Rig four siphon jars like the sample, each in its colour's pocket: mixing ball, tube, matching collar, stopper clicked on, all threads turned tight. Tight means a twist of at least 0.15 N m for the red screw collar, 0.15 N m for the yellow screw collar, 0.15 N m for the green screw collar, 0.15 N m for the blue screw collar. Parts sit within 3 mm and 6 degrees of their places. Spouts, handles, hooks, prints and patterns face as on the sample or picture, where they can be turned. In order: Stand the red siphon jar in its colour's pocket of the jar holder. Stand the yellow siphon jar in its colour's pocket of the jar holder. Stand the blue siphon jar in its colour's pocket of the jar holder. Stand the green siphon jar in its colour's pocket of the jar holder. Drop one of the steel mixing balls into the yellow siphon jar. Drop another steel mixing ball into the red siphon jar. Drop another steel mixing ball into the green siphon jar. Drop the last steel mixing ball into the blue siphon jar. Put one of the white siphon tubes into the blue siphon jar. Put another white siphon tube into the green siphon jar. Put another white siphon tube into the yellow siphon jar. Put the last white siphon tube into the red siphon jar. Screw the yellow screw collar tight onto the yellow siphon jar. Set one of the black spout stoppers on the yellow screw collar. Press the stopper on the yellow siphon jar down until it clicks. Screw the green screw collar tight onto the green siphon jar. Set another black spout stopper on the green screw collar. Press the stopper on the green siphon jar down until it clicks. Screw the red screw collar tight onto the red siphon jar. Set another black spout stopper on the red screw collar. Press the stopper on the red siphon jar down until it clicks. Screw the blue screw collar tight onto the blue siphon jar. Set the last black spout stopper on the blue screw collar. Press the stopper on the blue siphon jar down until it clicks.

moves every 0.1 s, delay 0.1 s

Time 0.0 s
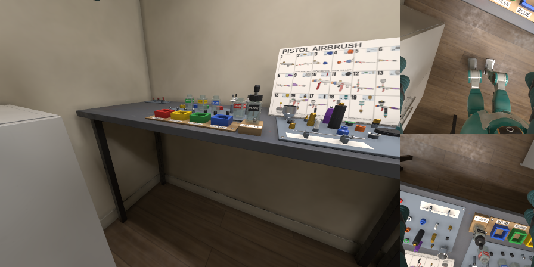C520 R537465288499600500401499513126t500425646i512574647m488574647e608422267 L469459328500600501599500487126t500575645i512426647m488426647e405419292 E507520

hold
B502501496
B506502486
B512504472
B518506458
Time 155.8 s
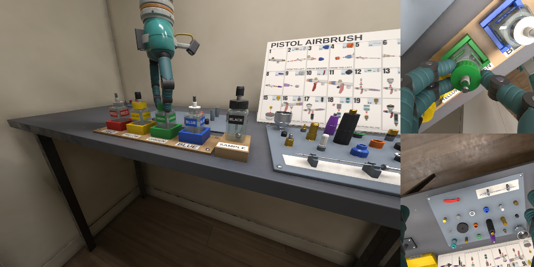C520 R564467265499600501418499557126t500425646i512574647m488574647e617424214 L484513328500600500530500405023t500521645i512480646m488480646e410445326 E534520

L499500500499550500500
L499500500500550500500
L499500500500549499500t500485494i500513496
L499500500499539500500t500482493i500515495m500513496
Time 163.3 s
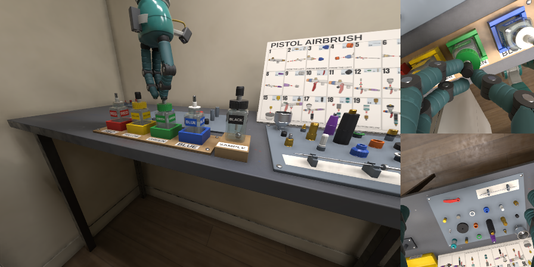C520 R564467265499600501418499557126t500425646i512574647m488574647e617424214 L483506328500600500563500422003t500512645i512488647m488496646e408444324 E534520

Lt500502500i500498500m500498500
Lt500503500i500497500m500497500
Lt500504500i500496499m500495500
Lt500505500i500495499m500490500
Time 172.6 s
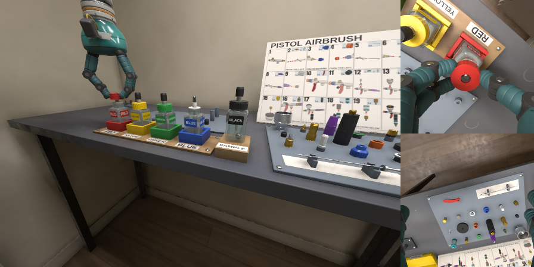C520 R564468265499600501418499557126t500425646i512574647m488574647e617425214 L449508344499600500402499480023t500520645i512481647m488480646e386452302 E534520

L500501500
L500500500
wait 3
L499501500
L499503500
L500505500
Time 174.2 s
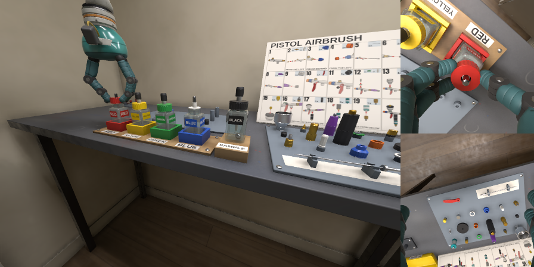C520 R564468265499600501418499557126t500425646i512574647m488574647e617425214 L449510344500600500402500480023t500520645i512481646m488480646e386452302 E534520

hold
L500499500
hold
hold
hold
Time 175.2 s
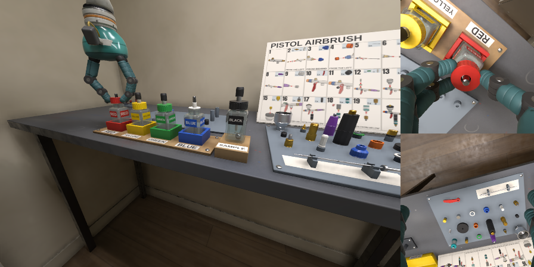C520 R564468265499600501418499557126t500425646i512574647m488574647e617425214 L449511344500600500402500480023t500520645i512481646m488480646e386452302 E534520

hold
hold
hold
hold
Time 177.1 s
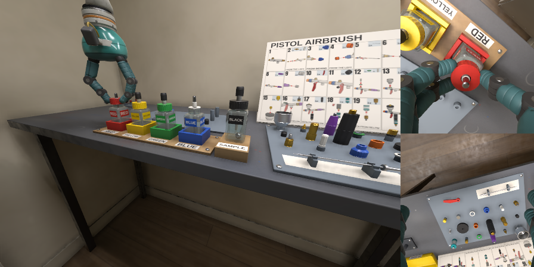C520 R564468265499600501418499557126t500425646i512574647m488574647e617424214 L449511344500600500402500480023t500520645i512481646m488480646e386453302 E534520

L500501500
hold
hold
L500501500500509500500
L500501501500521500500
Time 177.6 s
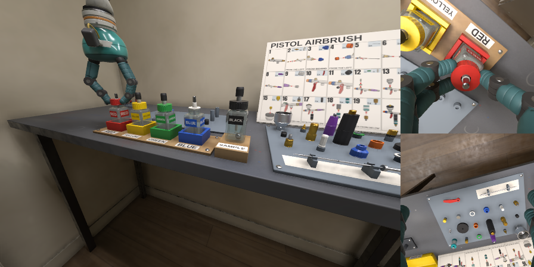C520 R564468265499600501418499557126t500425646i512574647m488574647e617425214 L449511344500600500402500482023t500520645i512481646m488480646e386453302 E534520

L500502501500536500500
L500502501500549499500e501503501
L500501501499554499500
L501501501500555500500
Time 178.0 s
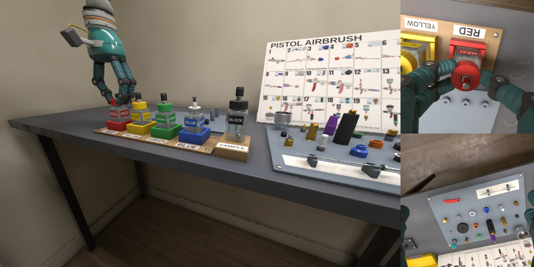C520 R564468265499600501418499557126t500425646i512574647m488574647e617425215 L449511344500600500408500540023t500520645i512481646m488480646e386453302 E534520

L501502501500555500500
L501502500500555500500e500502501
L501502500500555499500
L501501500500555499500
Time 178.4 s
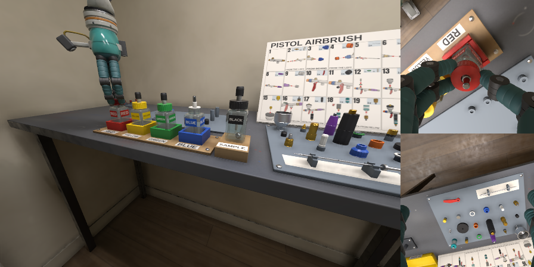C520 R564468265499600501418499557126t500425646i512574647m488574647e617425215 L449511344500600500468500595023t500520645i512481646m488480646e386453303 E534520

L501501500500555500500e500502501
L501502500500555500500
L501502499500554500500
L501501499500554500500e500503501
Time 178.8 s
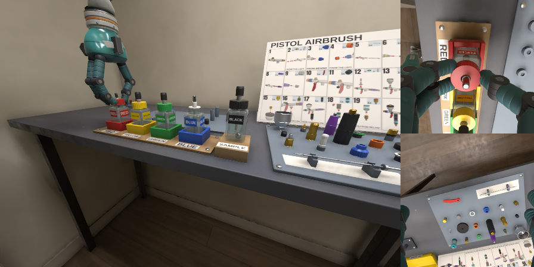C520 R564467265499600501418499557126t500425646i512574647m488574647e617424214 L449511344500600500548500588023t500520645i512481646m488480646e387453303 E534520

L501502499499555499500
L500502499499555499500
L500502499500555500500
L500502498500555500500e500503500
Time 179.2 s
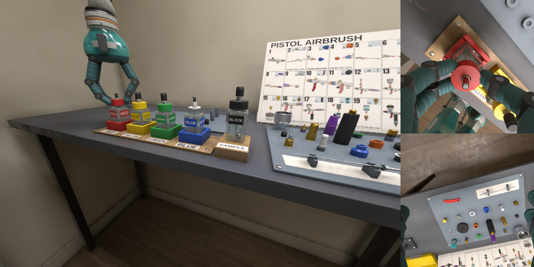C520 R564468265499600501418499557126t500425646i512574647m488574647e617425214 L450512344500600500599500514023t500520645i512481646m488480646e387453303 E534520

L500502498500555500500
L500501498499554499500
L499502499499554500500e499502500
L499502499500555500500
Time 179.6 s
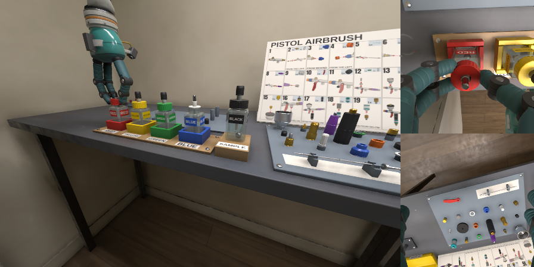C520 R564467265499600501418499557126t500425646i512574647m488574647e617424215 L450511344500600500583500445023t500520645i512481646m488480646e386453303 E534520

L499502499500555500500
L499502499499554500500e498504499
L499502499499554500500
L498502499499554500500
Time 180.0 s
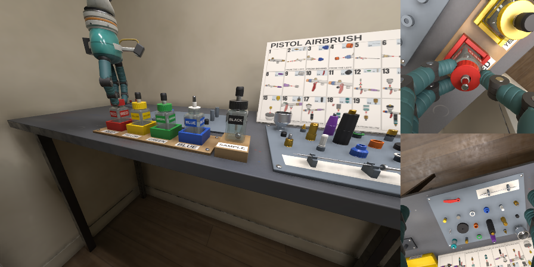C520 R564468265499600501418499557126t500425646i512574647m488574647e617425215 L449512343500600500515500401023t500520645i512481646m488480646e386455303 E534520

L498502500500554500500
L499502500500552499500e499503499
L499502500499541500500
L499502500499528500500
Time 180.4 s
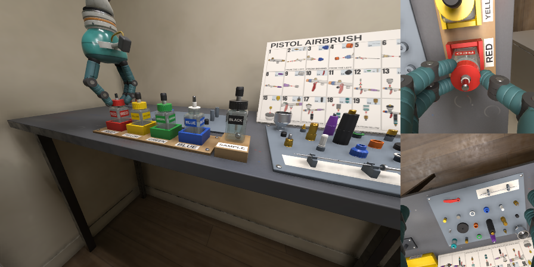C520 R564468265499600501418499557126t500425646i512574647m488574647e617425215 L449512343500600500441501420023t500520645i512481646m488480646e386455302 E534520

L499501500500514500500
L499501500500504500500
hold
hold
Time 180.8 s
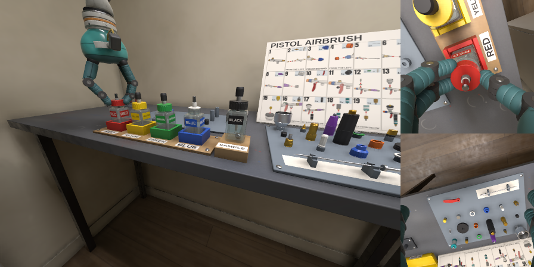C520 R564468265499600501418499557126t500425646i512574647m488574647e617425214 L449512343500600500427500432023t500520645i512481646m488480646e386455302 E534520

Lt500489496i500509497m500508497
L499502500500498500500t500499500i500501500m500501500
Lt500502500i500499500m500499500
Lt500503500i500498500m500498500
Lt500503500i500496500m500497500
L500501500500497501500t500505500i500494500m500495500
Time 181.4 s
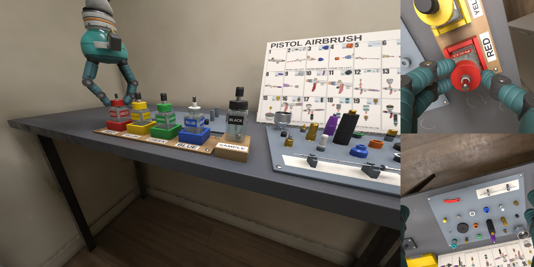C520 R564468265499600501418499557126t500425646i512574647m488574647e617425214 L449512343500600500427500431027t500523645i512479647m488478646e386455302 E534520

L500500500500487501500i500494500m500495500
L501499500500476500500i500497500m500497500e499503500
L501500500500461500500
L501500500500449500500
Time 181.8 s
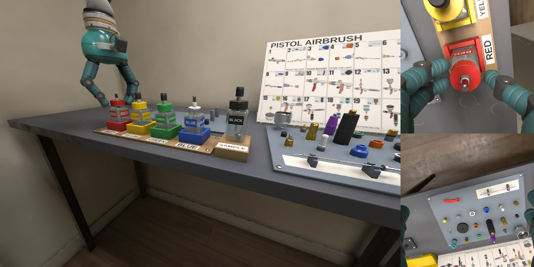C520 R564468265499600501418499557126t500425646i512574647m488574647e617425214 L449512343500600500442500419037t500527645i512473647m488473646e386456303 E534520

L501500499500444500500e501498500
L501500499500443500500
L500500500500442501500e501499501
L500500501500442501500
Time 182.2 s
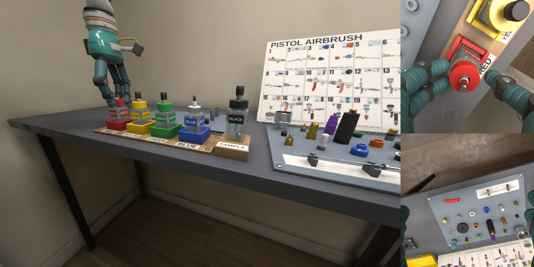C520 R564467265499600501418499557126t500425646i512574647m488574647e617424215 L449512343500600500520500402038t500528645i512473647m488473646e386454302 E534520

L501500501500443500500e501499501
L501500501500443500500
L500500501500443501500e500500501
L500500501500443501500
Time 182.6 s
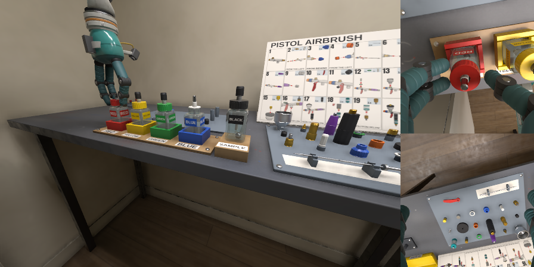C520 R564467265499600501418499557126t500425646i512574647m488574647e617424214 L450512343500600500588500452038t500528645i512473647m488473646e386454303 E534520

L500500501501442500500
L500500500500442500500e500499499
L500500500500443500500
L500500501500443501500e500501501
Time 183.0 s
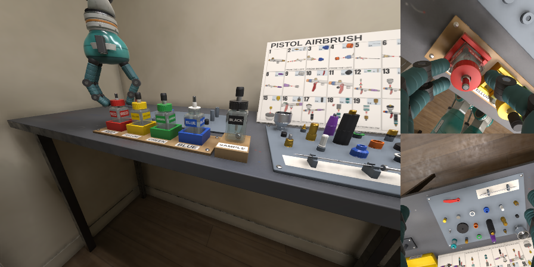C520 R564468265499600501418499557126t500425646i512574647m488574647e617425214 L449512344500600500593500537038t500528645i512473647m488473646e386453303 E534520

L500500501500442501500
L499500501500443501500
L499500500500443500500e500500499
L499500500500442500500
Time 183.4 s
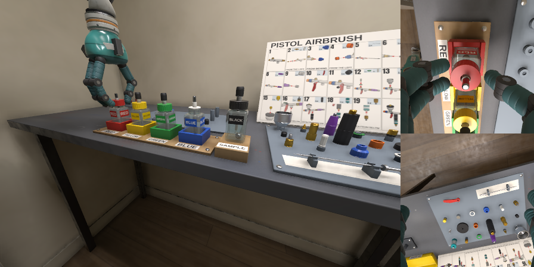C520 R564468265499600501418499557126t500425646i512574647m488574647e617425214 L449512344499600500532500595038t500528645i512473647m488473646e387453303 E534520

L499500500500443500500
L499500500500443501500e500499500
L499500499500443501500
L499500499500445500500e499502499
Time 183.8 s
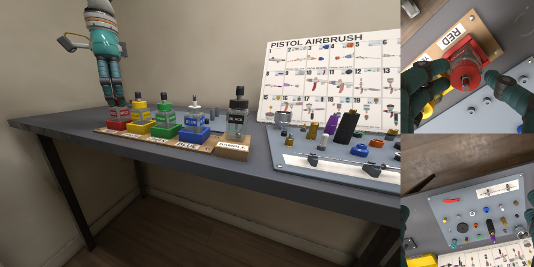C520 R564467265499600501418499557126t500425646i512574647m488574647e617424214 L449512344500600500447500585038t500528645i512473647m488473646e387452303 E534520

L500500499500457500500
L500500500500472500500
L500500500500486500500
hold
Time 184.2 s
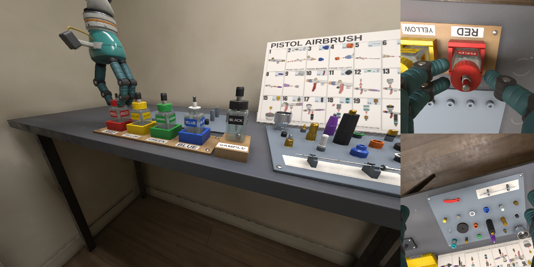C520 R564468265499600501418499557126t500425646i512574647m488574647e617425214 L449512344500600500407500536038t500528645i512473647m488473646e386453302 E534520

hold
L500500500500499500500t500496500i500504500m500504500
L500500500500498500500t500495500i500505500
Li500505500m500504500
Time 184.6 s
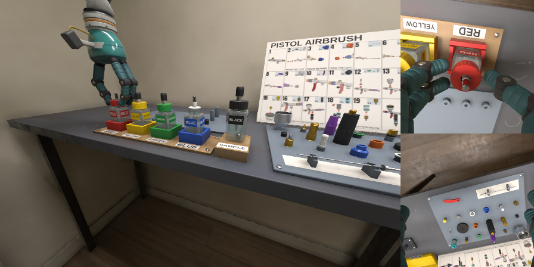C520 R564468265499600501418499557126t500425646i512574647m488574647e617425214 L449512344500600500405500531036t500527645i512474647m488474646e386452302 E534520

Lt500495500i500505500m500504500
L500500500500501500500t500496500i500505500m500504500
L500500500500504500500t500501500i500505500m500504500
L500500500500511500500t500496499i500504499m500502500
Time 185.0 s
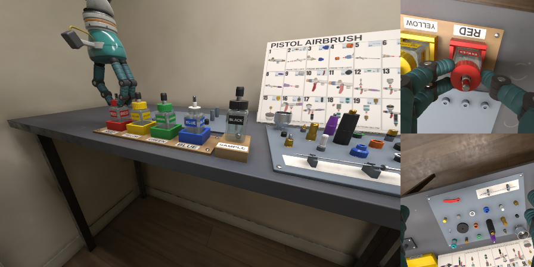C520 R564468265499600501418499557126t500425646i512574647m488574647e617425214 L449512344500600500405500530027t500522646i512479647m488478646e386452302 E534520

L500501500500521500500t500487496i500509497m500508498
L500501501500538500500t500479491i500514494m500513495e500502501
L500500501500551500500t500479491i500516494m500515495
L501500501500557500500t500479491i500517493m500516494
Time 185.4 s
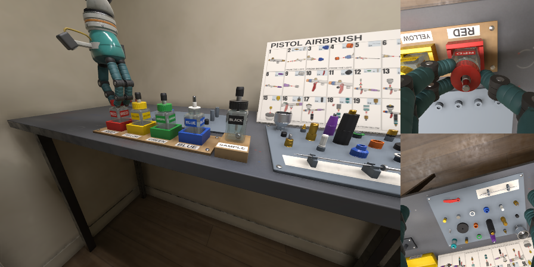C520 R564468265499600501418499557126t500425646i512574647m488574647e617424214 L449512344500600500421500561024t500520645i512480647m488480646e386453302 E534520

L501500500500558500500i500518494e501503502
L501500500500559500500
L501500500500558499500
L501500500500558499500e500501500
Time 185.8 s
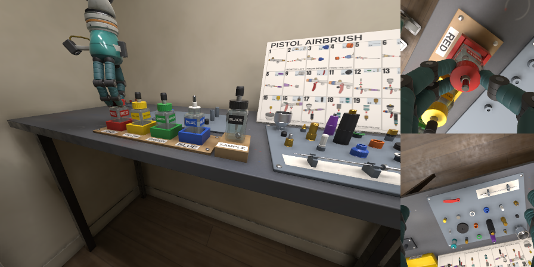C520 R564468265499600501418499557126t500425646i512574647m488574647e617425214 L449512344500600500496500600023t500520645i512480647m488480646e387453303 E534520

L501500500500558500500
L501500500500558500500
L501500499500559499500e499504500
L500500499500558499500
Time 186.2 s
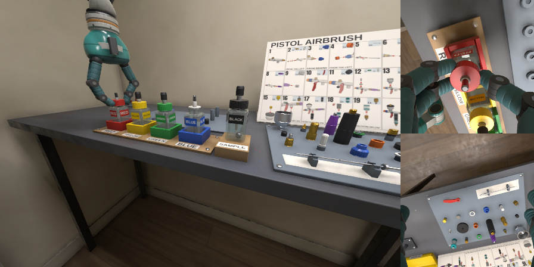C520 R564467265499600501418499557126t500425646i512574647m488574647e617424214 L450512344499600500575500566023t500520645i512480647m488480646e387453303 E534520

L500500499500558499500
L500500499500559500500
L500500499500558500500e499504500
L500500499500558499500
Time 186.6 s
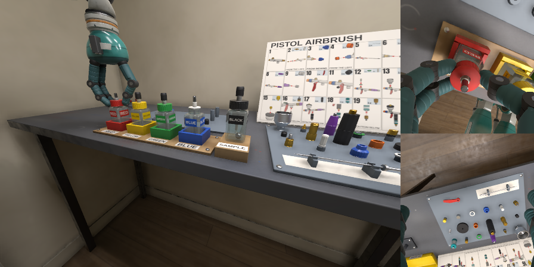C520 R564468265499600501418499557126t500425646i512574647m488574647e617425214 L450513344500600500599500484023t500520645i512480647m488480646e387453303 E534520

L500500499500559499500
L499500499500558500500e499501499
L499500499500558500500
L499500499499558499500e499502499
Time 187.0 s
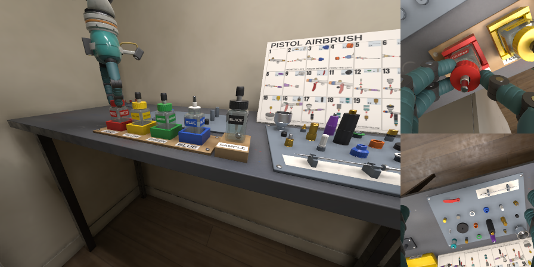C520 R564468265499600501418499557126t500425646i512574647m488574647e617424214 L449513343500600501550501413023t500520645i512480647m488480646e386455303 E534520

L499500500499559500500
L499500500500559500500e500502500
L499500500500556500500
L499500500499543500500
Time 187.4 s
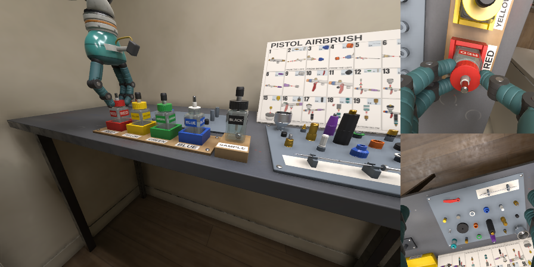C520 R564468265499600501418499557126t500425646i512574647m488574647e617425214 L449513343500600501464500407023t500520645i512480647m488480646e386455302 E534520

L500500500499529500500
L500500500500515500500
Le499505500
hold
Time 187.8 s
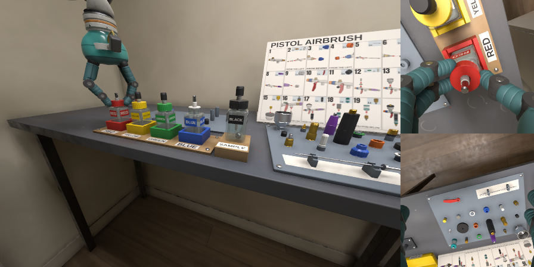C520 R564467265499600501418499557126t500425646i512574647m488574647e617424214 L449513343500600500425500433023t500520645i512480647m488480646e386455302 E534520

hold
hold
hold
hold
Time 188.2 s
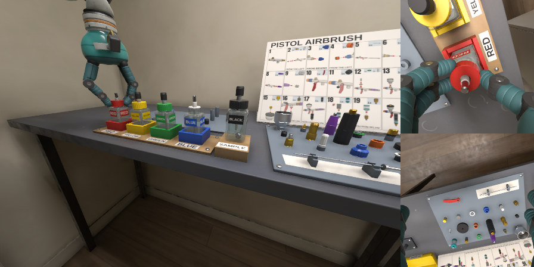C520 R564467265499600501418499557126t500425646i512574647m488574647e617424214 L449513343500600500425500433023t500520645i512480647m488480646e386456302 E534520

L500500500500499500500t500485494i500513495m500512496
L500500500500498500500t500495499i500505499m500504499
Lt500501500i500499500m500499500
Lt500502500i500498500m500498500
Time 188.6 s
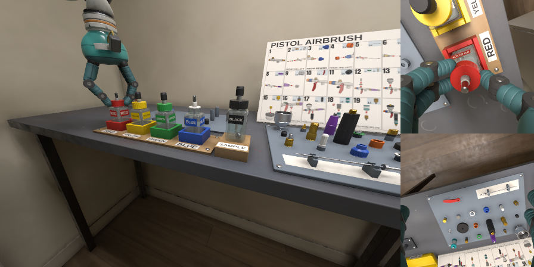C520 R564467265499600501418499557126t500425646i512574647m488574647e617424214 L449513343500600500426500432024t500521645i512480647m488480646e386456302 E534520

Lt500502500i500497500m500497500
L500500500499498500500t500503500i500496500m500496500
L500500500500488500500t500505500i500495500m500495500
L500500500500476500500m500497500
